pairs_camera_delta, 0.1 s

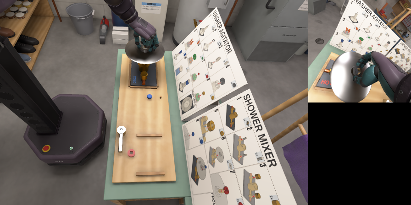R -36 -236 747, -8 54 84, 98 19 -2, 33, tips 15 20 124, 24 68 126, 6 69 125, -10 42 56, -22 42 51. Base. Camera 668, 9 -53 -84

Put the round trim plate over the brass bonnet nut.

position x=+0 y=+3 z=+1 rotation rx=+0.5 ry=+0.0 rz=+0.0 grip=-15 thumb thumb_x=+1 thumb_y=+22 thumb_z=-6 index index_x=-2 index_y=-14 index_z=-4 middle middle_x=+0 middle_y=-8 middle_z=-3 ring ring_x=+0 ring_y=+0 ring_z=+0 little little_x=+1 little_y=-1 little_z=+1 | base forward=+0 left=+0 turn_left=+0.0
